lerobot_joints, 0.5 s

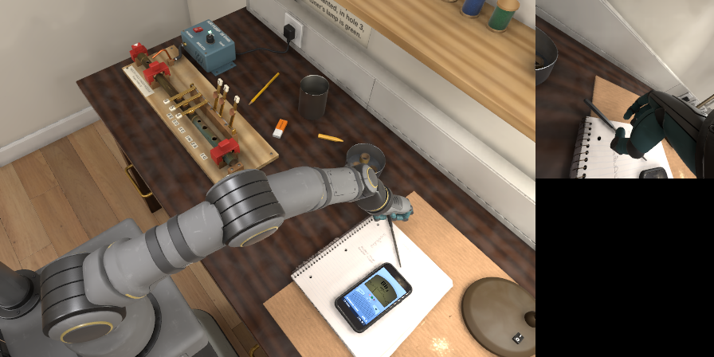R joints 18 62 17 72 103 -28 -96, 654 -108 36, 3 -2 -100, 83 -55 4, 9, tips 14 24 90, 15 55 91, 5 37 63. Torso joints 552. Base. Camera 157 -303 884, 33 45 -83, 80 -60 0
{"j1.pos": 17.5, "j2.pos": 62.4, "j3.pos": 17.2, "j4.pos": 71.7, "j5.pos": 103.3, "j6.pos": -27.5, "j7.pos": -95.6, "grip.pos": 11, "thumb_x.pos": 14.2, "thumb_y.pos": 24.1, "thumb_z.pos": 90.0, "index_x.pos": 14.5, "index_y.pos": 54.8, "index_z.pos": 91.2, "middle_x.pos": 5.1, "middle_y.pos": 36.7, "middle_z.pos": 62.7, "t1.pos": 551.6, "forward.pos": 0.0, "left.pos": 0.0, "turn_left.pos": 0.0}

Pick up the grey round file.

{"j1.pos": 15.5, "j2.pos": 72.9, "j3.pos": 17.0, "j4.pos": 60.2, "j5.pos": 103.3, "j6.pos": -28.7, "j7.pos": -96.9, "grip.pos": 11, "thumb_x.pos": 14.1, "thumb_y.pos": 24.9, "thumb_z.pos": 90.0, "index_x.pos": 13.9, "index_y.pos": 54.9, "index_z.pos": 91.2, "middle_x.pos": 5.1, "middle_y.pos": 36.7, "middle_z.pos": 62.8, "t1.pos": 551.6, "forward.pos": 0.0, "left.pos": 0.0, "turn_left.pos": 0.0}
